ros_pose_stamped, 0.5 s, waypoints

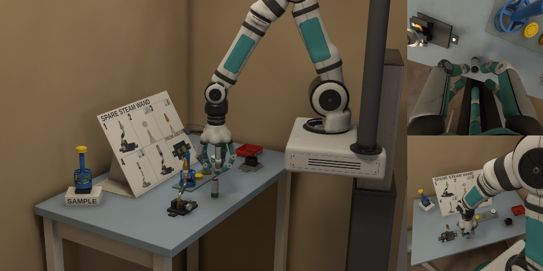R 405 48 112, -1 0 -100, -79 -62 0, 44, tips 0 -30 147, 28 -9 146, 18 24 147, -17 25 146, -28 -9 146. Base. Camera 10 1860 814, 22 -93 -31, -97 -24 1
pose: {position: {x: 0.4049, y: 0.0483, z: 0.1117}, orientation: {x: -0.899, y: 0.438, z: 0.004, w: 0.001}}
gripper: {position: 0.0438}
thumb: {thumb_x: 0.0000, thumb_y: -0.0302, thumb_z: 0.1468}
index: {index_x: 0.0284, index_y: -0.0094, index_z: 0.1465}
middle: {middle_x: 0.0175, middle_y: 0.0237, middle_z: 0.1466}
ring: {ring_x: -0.0174, ring_y: 0.0246, ring_z: 0.1462}
little: {little_x: -0.0283, little_y: -0.0092, little_z: 0.1465}
base: {forward: 0.0000, left: 0.0000, turn_left: 0.000}

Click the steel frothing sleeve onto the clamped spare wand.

pose: {position: {x: 0.4053, y: 0.0493, z: 0.0508}, orientation: {x: -0.899, y: 0.437, z: 0.002, w: 0.001}}
gripper: {position: 0.0436}
index: {index_x: 0.0283, index_y: -0.0094, index_z: 0.1465}
middle: {middle_x: 0.0178, middle_y: 0.0233, middle_z: 0.1465}
ring: {ring_x: -0.0169, ring_y: 0.0243, ring_z: 0.1462}
little: {little_x: -0.0287, little_y: -0.0097, little_z: 0.1461}
